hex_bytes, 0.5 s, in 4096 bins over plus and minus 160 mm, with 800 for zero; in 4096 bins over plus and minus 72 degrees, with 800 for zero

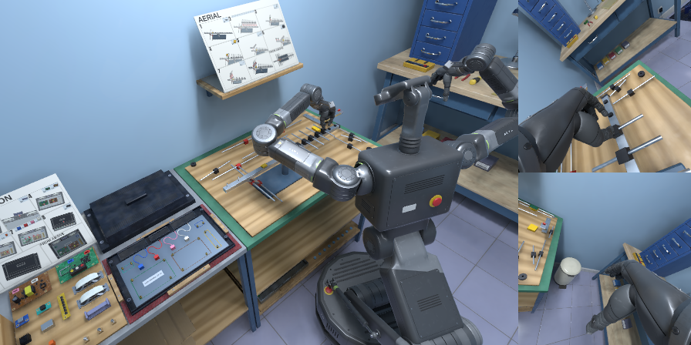R 716 613 1174, -2 99 10, -18 -11 98, 96, tips 15 -12 123, 21 106 124, 4 106 125, -13 107 122, -28 104 102. L 271 770 1201, 1 100 1, -78 1 -63, 11, tips 15 -28 124, 16 -65 125, 6 -43 74, -10 -41 66, -22 -40 60. Base. Camera 1739, -4 66 75, 100 6 0

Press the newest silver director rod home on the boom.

7FE7E57F37FC80080000080080080080080080080080080080080080080080080080A80A8B88027FD800E207F47FF808800800800800800800800800800800800800800800800
